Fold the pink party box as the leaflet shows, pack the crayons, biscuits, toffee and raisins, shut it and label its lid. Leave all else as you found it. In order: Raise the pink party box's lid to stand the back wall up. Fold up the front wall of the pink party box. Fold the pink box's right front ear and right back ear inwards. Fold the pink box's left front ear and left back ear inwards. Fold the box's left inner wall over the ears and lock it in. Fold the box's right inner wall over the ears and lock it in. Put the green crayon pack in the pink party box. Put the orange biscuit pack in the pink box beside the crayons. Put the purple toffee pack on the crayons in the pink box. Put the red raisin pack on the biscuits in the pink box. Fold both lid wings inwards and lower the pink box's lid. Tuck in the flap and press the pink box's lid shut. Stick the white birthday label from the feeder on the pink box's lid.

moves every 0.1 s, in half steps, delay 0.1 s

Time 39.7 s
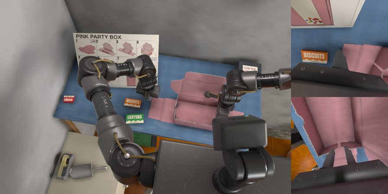C562 R577780375499600501522499598031e630681365 L493790402502600504596499470000e441692382

hold
L502502504
hold
L504502502498500502500
hold
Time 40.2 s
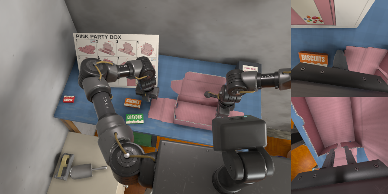C562 R577780375499600501522499598031e630681365 L492793402502600504596500471000e441694382

L502506502
L502512502
L506514502
L508510503
L510506501
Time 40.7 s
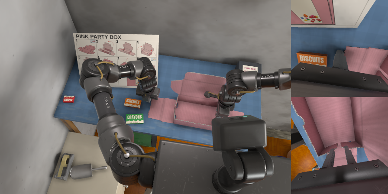C562 R577780375499600501522499598031e630681365 L492794402501600503596500472000e442695382

L512504501498500498500
L512502501503498488500
L508498503514494475500
L508492501521488464500
L508488501521482460500
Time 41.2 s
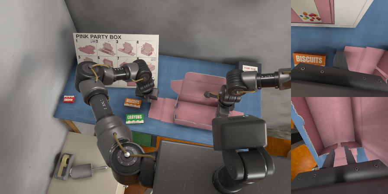C562 R577780375499600501522499598031e630681365 L493794402512599510596491474000e437696380

L510482501517482459500
L512478501511486459500
L514476499505492458500
L514476499497496458500
L514478499493500457500
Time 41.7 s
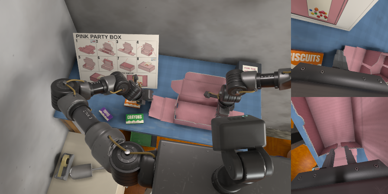C562 R577780375499600501522499598032e630681365 L495789402543587523590460483000e416700364

L514482499493502459500
L516488499493500459500e476510470
L518492499491500459500
L518494499495500467500
L520494500
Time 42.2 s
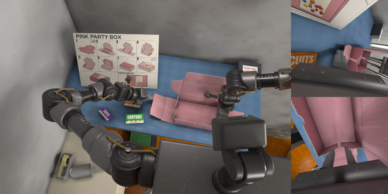C562 R577780375499600501522499598032e630681365 L498785401571568518570430487000e408703355

L522488498498502496522
L520476496500504498500
L519470493504502498540
L521470494506498500540
L529476492506494498540
